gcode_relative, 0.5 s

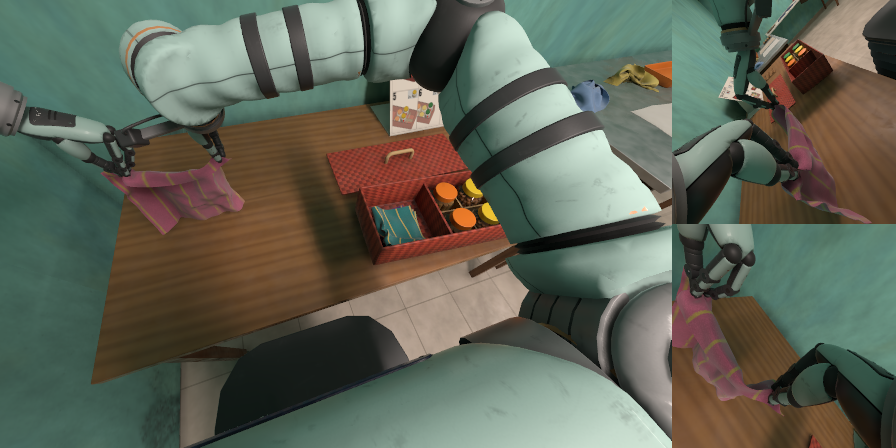R 513 88 237, 0 0 -100, 98 17 0, 0, tips 12 32 106, 16 42 105, 2 41 107. L 507 240 240, 0 -1 -100, -21 98 -1, 0, tips 11 -34 105, 17 -40 105, 3 -41 106. Base. Head -17 52. Camera 135 -20 542, 48 -18 -86, -29 -96 4

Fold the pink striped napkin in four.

T1 G91 G1 X15.1 Y-36.1 Z33.1
T2 G91 G1 X17.5 Y-33.9 Z31.4 A0.0 B0.0 C0.0 S0.4
